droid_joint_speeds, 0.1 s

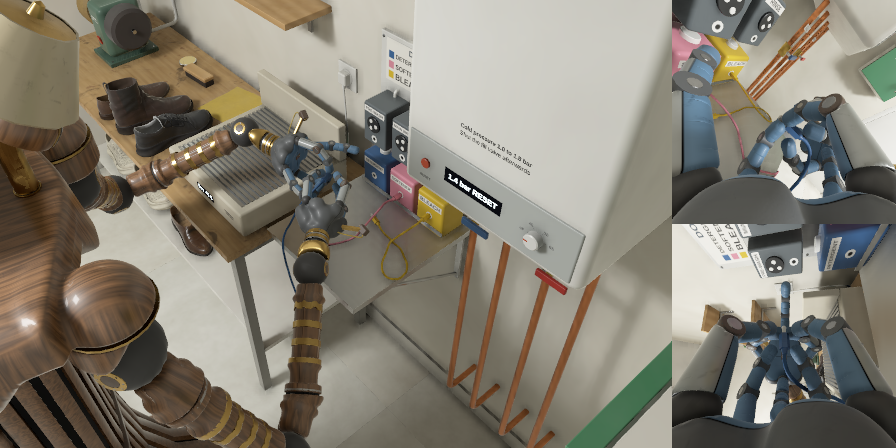R joints 40 28 -84 116 20 -20 -118, 665 199 1060, 59 80 9, -60 51 -62, 36, tips 0 -28 179, 28 0 179, 0 28 179, -28 0 179. L joints 83 45 -82 114 -74 50 -51, 688 220 1062, 51 -85 -14, 7 -12 99, 1, tips 0 10 161, 115 0 177, 1 -10 161, -115 0 177. Torso joints 307. Base. Camera 143 -917 2115, 31 64 -70, 88 -47 -4

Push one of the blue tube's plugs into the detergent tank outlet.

[-0.05, -0.12, 0.11, 0.02, 0.16, -0.06, -0.25, 0.81, 0.000, 0.000, 0.000, 0.000, 0.000, 0.000, 0.000, 0.000, 0.000, 0.000, 0.000, 0.000, 0.00, 0.00, 0.00, 0.00, 0.00, 0.00, 0.00, 1.00, 0.000, -0.032, -0.025, 0.000, 0.000, 0.000, 0.002, 0.031, -0.021, -0.011, 0.000, -0.001, 0.002, 0.000, 0.000, 0.00]
